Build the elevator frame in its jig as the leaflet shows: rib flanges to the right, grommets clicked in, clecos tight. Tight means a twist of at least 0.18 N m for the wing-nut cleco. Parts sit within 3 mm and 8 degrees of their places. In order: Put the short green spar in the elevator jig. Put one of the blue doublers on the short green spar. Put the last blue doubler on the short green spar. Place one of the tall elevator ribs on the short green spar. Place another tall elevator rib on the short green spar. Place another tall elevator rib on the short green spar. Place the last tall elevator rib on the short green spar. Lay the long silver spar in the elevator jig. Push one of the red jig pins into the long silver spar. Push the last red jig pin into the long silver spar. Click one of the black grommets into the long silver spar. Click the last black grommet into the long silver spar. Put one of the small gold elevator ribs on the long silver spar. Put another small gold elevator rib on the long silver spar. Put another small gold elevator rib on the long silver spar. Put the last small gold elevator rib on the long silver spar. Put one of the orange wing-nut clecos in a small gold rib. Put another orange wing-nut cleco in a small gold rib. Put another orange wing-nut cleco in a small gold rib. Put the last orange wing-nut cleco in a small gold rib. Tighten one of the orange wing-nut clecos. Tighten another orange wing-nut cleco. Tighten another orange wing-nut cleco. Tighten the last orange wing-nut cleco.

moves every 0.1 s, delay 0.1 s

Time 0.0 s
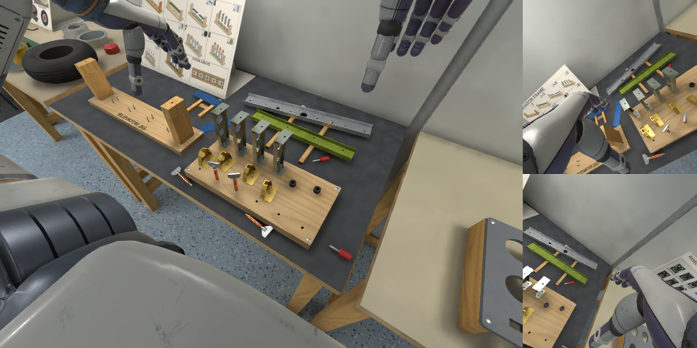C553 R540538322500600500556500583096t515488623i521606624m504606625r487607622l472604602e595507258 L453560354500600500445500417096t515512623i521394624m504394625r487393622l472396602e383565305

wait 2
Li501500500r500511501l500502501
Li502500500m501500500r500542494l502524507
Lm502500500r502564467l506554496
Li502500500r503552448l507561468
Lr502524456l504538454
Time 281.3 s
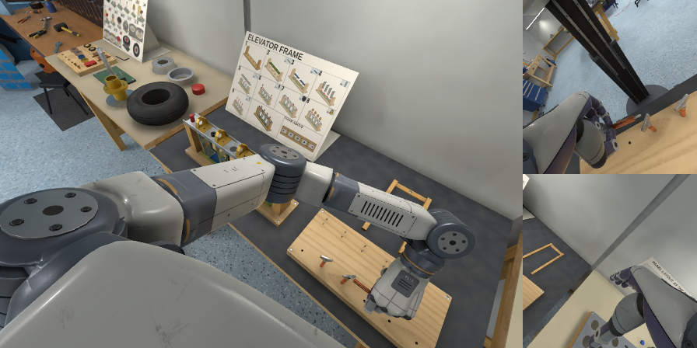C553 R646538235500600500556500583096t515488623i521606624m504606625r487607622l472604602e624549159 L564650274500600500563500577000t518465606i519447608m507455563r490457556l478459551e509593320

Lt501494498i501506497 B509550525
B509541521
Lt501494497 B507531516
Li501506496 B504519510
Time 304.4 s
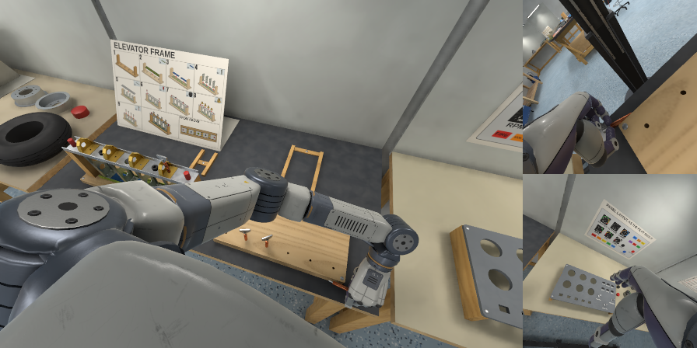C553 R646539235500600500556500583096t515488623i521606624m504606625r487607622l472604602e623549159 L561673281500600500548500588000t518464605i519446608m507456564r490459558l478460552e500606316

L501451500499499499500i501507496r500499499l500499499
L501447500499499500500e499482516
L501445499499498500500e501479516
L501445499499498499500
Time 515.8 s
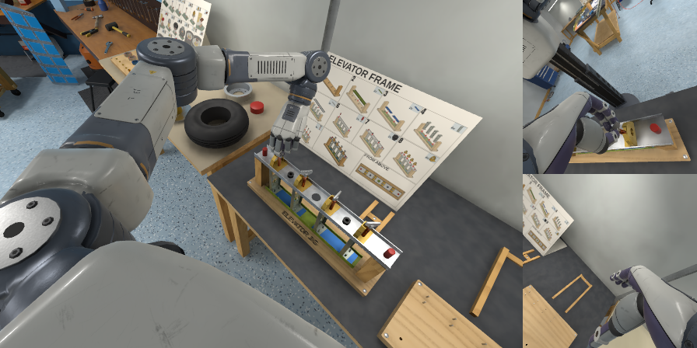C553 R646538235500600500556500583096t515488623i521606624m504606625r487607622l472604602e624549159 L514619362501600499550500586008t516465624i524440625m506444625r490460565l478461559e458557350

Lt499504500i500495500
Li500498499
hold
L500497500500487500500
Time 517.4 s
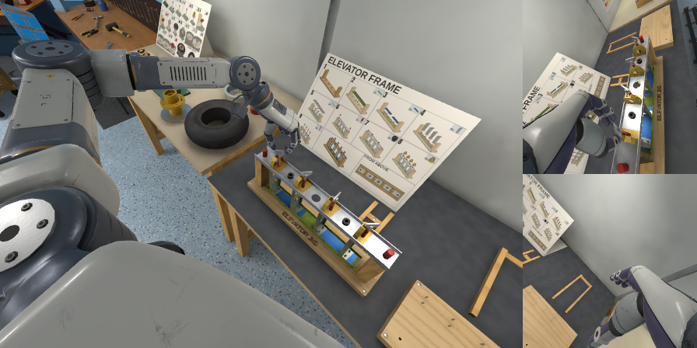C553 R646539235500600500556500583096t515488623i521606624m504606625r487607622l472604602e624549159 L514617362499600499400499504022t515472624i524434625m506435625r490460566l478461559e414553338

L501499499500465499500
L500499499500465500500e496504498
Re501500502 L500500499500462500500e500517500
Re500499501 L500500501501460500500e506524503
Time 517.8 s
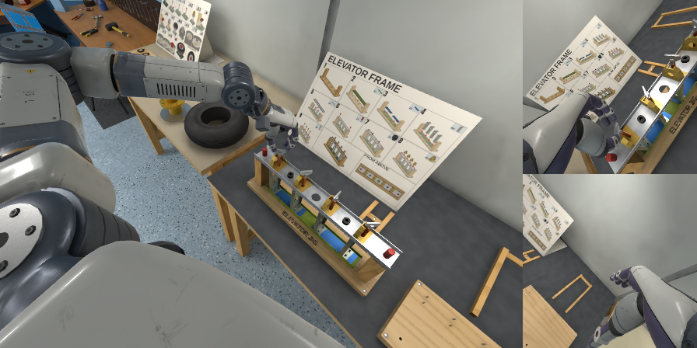C553 R646538235500600500556500583096t515488623i521606624m504606625r487607622l472604602e624549159 L514616362500600500409500460022t515472624i524434625m506435625r490460566l478461559e412550337

L501504501501456500500t500495500i500504500m500504500e516527508
L501512501500449500500e528529513
L501512500500463500500m500504500e525519511
L501506500501495500500t500497500i500504500m500504500
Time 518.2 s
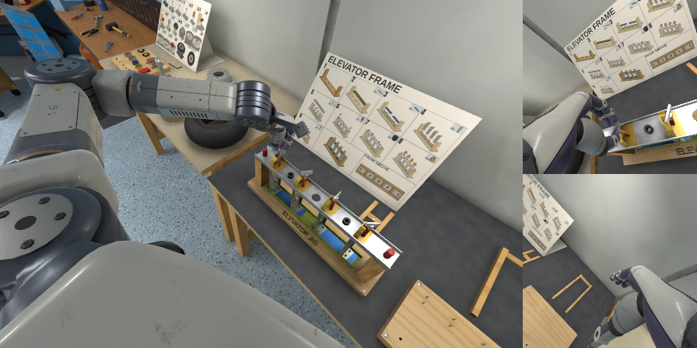C553 R646538235500600500556500583096t515488623i521606624m504606625r487607622l472604602e624549159 L514619362500600500452500412016t515468624i524437625m506438625r490460566l478461559e419562340

L500502500500524501500t500497500i500504500m500504500
L498501499500541501500t500497500i500504500m500504500
L498501500500546500500t500497500i500499500m500503500e479484490
L499501500499543500500t501488496i498507498m499505498r500500499l501500499e488479495
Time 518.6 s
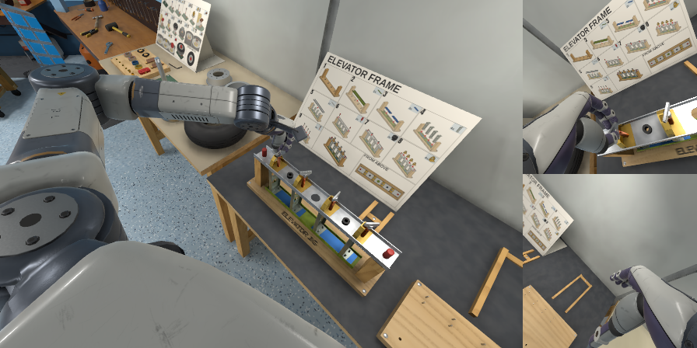C553 R646538235500600500556500583096t515488623i521606624m504606625r487607622l472604602e623549159 L514620362499600500435500424009t515465624i524439626m506442625r490460566l478461559e415562338

L500500501499538500500t503474488i497515494m499511493r500500497l501500497
L501500501499536499500t504467482i496521491m499514491
L500500501500536499500t503474486i497518492m499511493r500500497
L500499500500536499500t501480491i498514495m499509496r500500497l501500498
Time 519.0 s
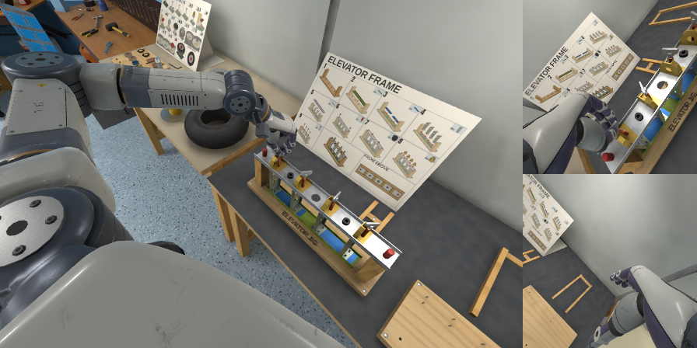C553 R646538235500600500556500583096t515488623i521606624m504606625r487607622l472604602e623549159 L514621362499600500404499473000t516458622i523442625m506447623r490460564l479461557e412557337

L501499499500538500500t500485494i499511496m499507497r500500497l501499498e516503509
L501499500500542500500t500486494r500500497l500499498
L501500500500546500500t500485493r500500497l500500498
L501500500499550500500t500488495i498508497m500505497l500500498e538507516
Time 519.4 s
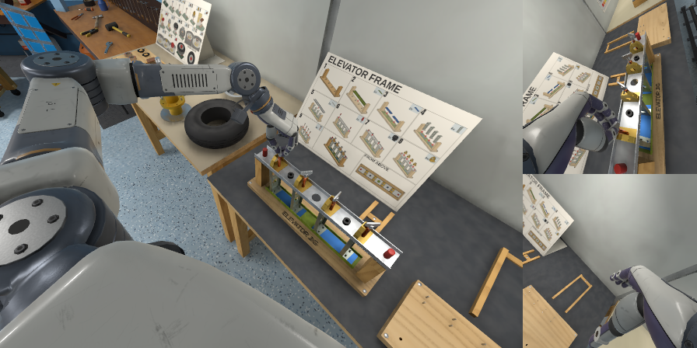C553 R646538235500600500556500583096t515488623i521606624m504606625r487607622l472604602e624549159 L514620362499600500404499529000t516459622i524443625m506447623r490460561l479460555e418558340

L500500500499553500500t500487495r500499497l500499498
L500499500500554500500t500485494i498509497m499506497l500499498e548501515
L500500499500554500500m499507497
L501500499501553501500t500484493i498511496m499508496r499499499l500499499
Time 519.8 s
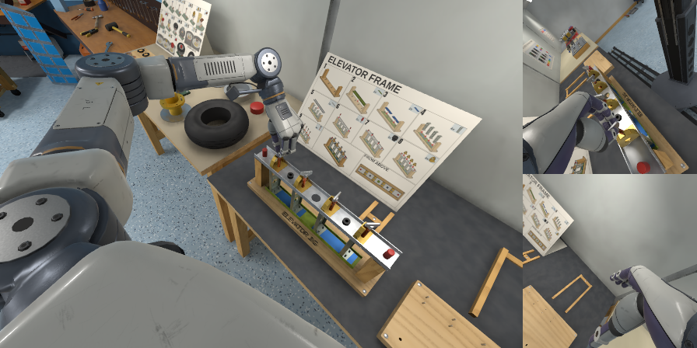C553 R646538235500600500556500583096t515488623i521606624m504606625r487607622l472604602e624549159 L514620362501600500450501587000t516459622i523443625m506447623r491459557l479459552e435561347

L500500499501554501500t500488495i499508497m500506497e547496507
L500500500501555501500t500496499i500502499m500501499r500500501l500500501
L500499500501549502500t500501500i500498500m500498500r501501501l500501501e536491502
L500499500501530502500t500503500i500496500m500496500
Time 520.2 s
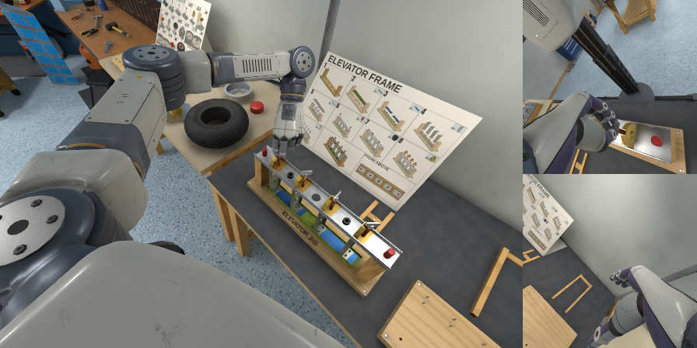C553 R646538235500600500556500583096t515488623i521606624m504606625r487607622l472604602e624549159 L514620362501600500526500596000t516460623i523443625m506447623r490459557l478458551e453560349

L499500500501511501500t499505500i500495500m500493501
Lt499509501i500493500m500491502r500501502l500500502
Lt498510501i500495500m500492502r499499505l500501503
Lt499506501i500498500r499500505
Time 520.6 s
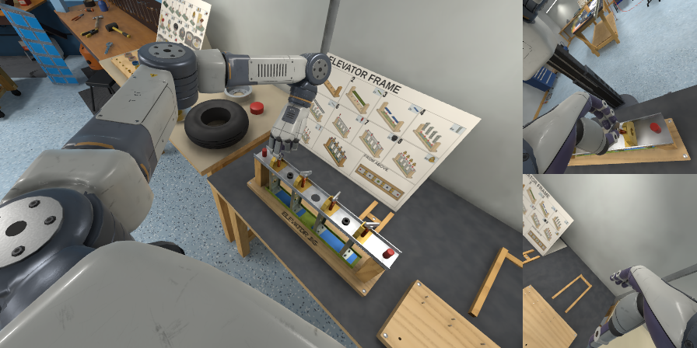C553 R646539235500600500556500583096t515488623i521606624m504606625r487607622l472604602e623549159 L514620362500600500551500586012t516465623i523437625m506440624r491460558l478459552e458559350

Lr500501504l501502503
Lm501499500r500501503l501501503
Ll501501503
L500496501500486500500m500499500r500500502
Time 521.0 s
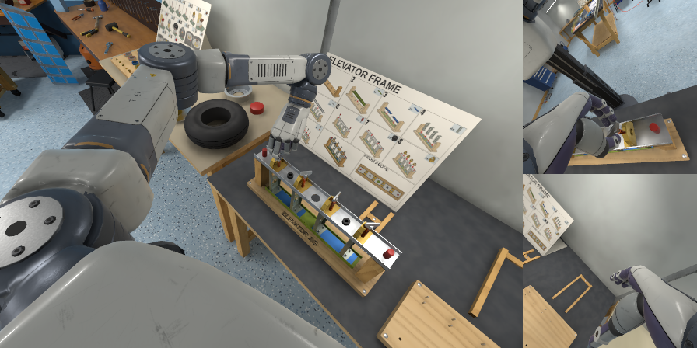C553 R646539235500600500556500583096t515488623i521606624m504606625r487607622l472604602e623549159 L514620362500600500551500586021t515472624i523435625m506436625r490461564l479461557e458558350

L500490501500463500500r500499501l500500502e481498501
L500489501500448500500r500499501e466499499
L499494501500444500500e456499496
L498499500499443500500e451499493
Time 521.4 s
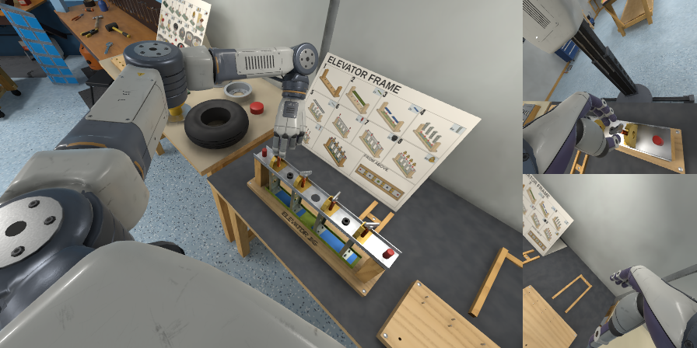C553 R646539235500600500556500583096t515488623i521606624m504606625r487607622l472604602e623549159 L514617362499600501508499600022t515472624i523435625m506435625r490460565l479461559e450558350

L499499500500444499500
L500499500500443499500
L500500499500443499500
L500500499500447499500e457492483
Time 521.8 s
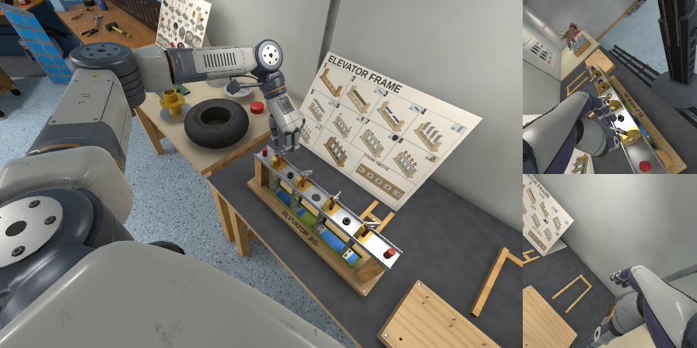C553 R646538235500600500556500583096t515488623i521606624m504606625r487607622l472604602e624549159 L514616362499600500432499573022t515472624i523435625m506435625r490460566l479461559e430557345

L500499499500452499500
L500499500501457499500
L500501500501460499500
L501500499500463499500
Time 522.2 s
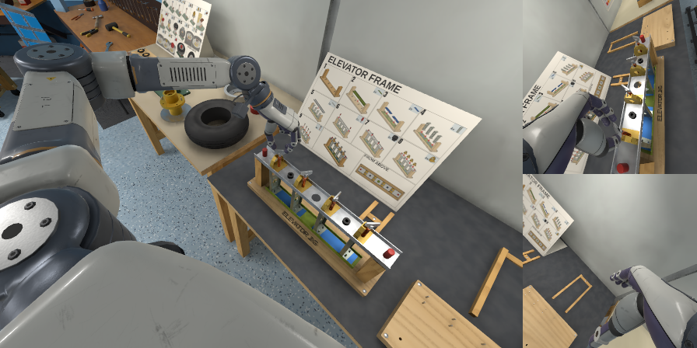C553 R646538235500600500556500583096t515488623i521606624m504606625r487607622l472604602e624549159 L514617362499600499400499510022t515472624i523435625m506435625r490460566l479461559e416555339

L501500499500465500500
Re501500500 L501500499500464500500e497505498
Re501500500 L500500499500462500500e501514500
L500500500501460500500t500497500i500502500m500503500e507521503
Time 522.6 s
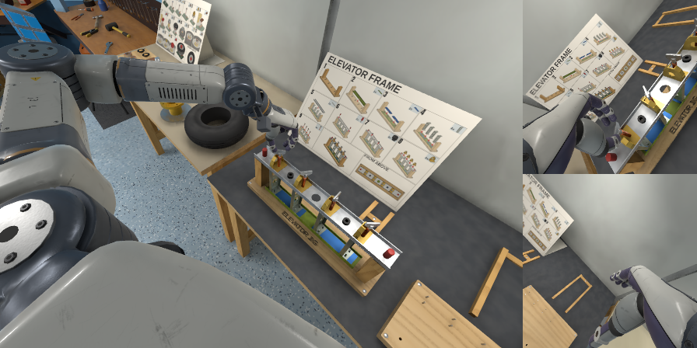C553 R646538235500600500556500583096t515488623i521606624m504606625r487607622l472604602e624549159 L514617362500600499409499458022t515472624i523435625m506435625r490460566l479461559e412554337

L501505501501455500500t500495500i500504500m500505500e518527508
L501513501500450500500
L501511501500472500500t500496500i500504500m500505500
L501505501501504500500t500496500i500504500m500505500
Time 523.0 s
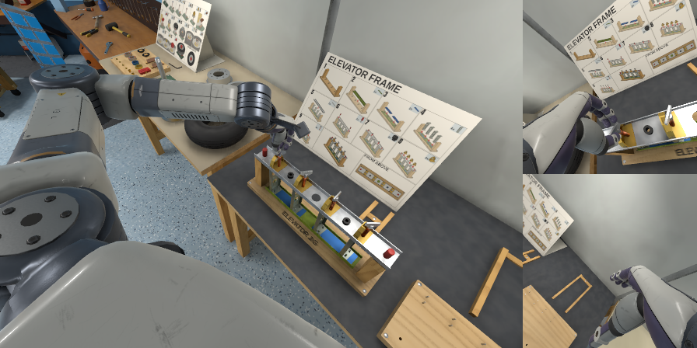C553 R646538235500600500556500583096t515488623i521606624m504606625r487607622l472604602e624549159 L514619362501600499453500412014t515468624i523438625m506439625r490460566l479461559e419564340

L499501500500529501500t500496500i500504500
L498501499500541501500i500504500
L498501500500543500500t501487495i499506497m500505497r500500499l500499499
L499501501500542499500t502475489i498512495m499511494r500500497l501500498
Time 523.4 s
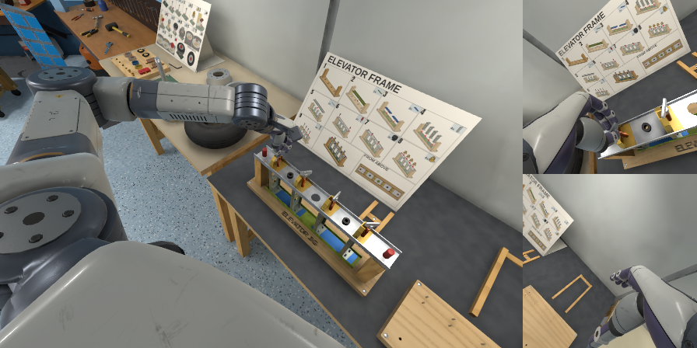C553 R646538235500600500556500583096t515488623i521606624m504606625r487607622l472604602e624549159 L514620362499600500430500429008t516465625i524440626m506444625r490460566l479461559e414563338

L500501501499540499500t502474488i497514494m499511494l501500497
L501500501499538499500t502479490r500500497l501500497
L501500501500538499500t501478490i497515494m500511494r500500497
L500500501500539500500m500512494l500500498e514502508
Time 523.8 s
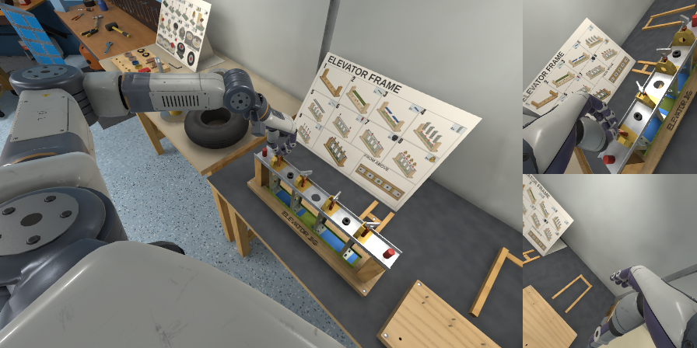C553 R646538235500600500556500583096t515488623i521606624m504606625r487607622l472604602e624549159 L514620362500600500402500480000t516459622i523442625m505446624r490460563l479461556e412562337

L500500500499542500500m500511494r500500497l500500498e522501512
L501500500499546500500t500481491i498514495m501509495l500500498
L502500501500549500500t500482492i499513495m502507496r500500497l500499498
L501500500500553500500t499484494i499512496m501507497l500499498e544506517
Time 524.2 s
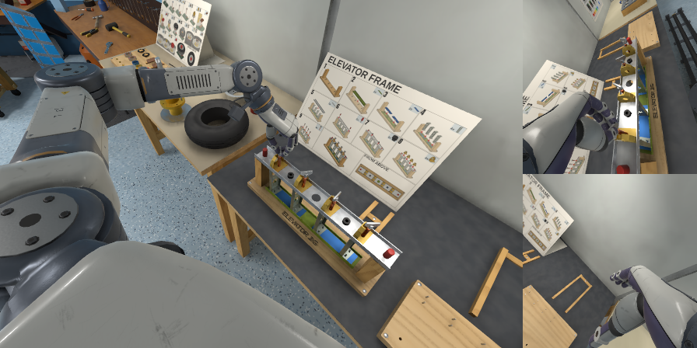C553 R646538235500600500556500583096t515488623i521606624m504606625r487607622l472604602e624549159 L514621362500600500408500539000t516459622i522443625m504448623r491460560l479461554e420563341

L501500499499553501500t497485494i499511496m500506497r499499498
L500500499499554501500t496487495i498509497m500505498l500499499
L500500500500554501500t496489496i499507497m500504498l500499499e549500510
L501500500500554501500t496492497i499506498m500503499r500499499
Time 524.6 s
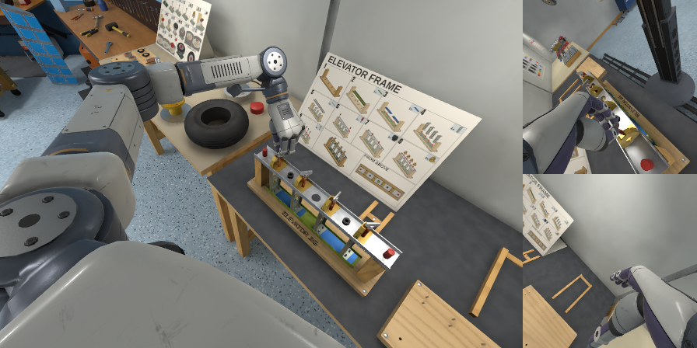C553 R646538235500600500556500583096t515488623i521606624m504606625r487607622l472604602e624549159 L514621362500600500461500592000t517459623i524443625m506448624r490459557l479460552e438565347

L501500500500554501500t498496499i500503499m500501499e544493505
L501500499500553502500t500501500i499500500m500499500r500501500l500501501e540480504
L500500500500538502500t500502500i500498500m500497500r500501501e526477502
Lt500504500i500496500m500496500
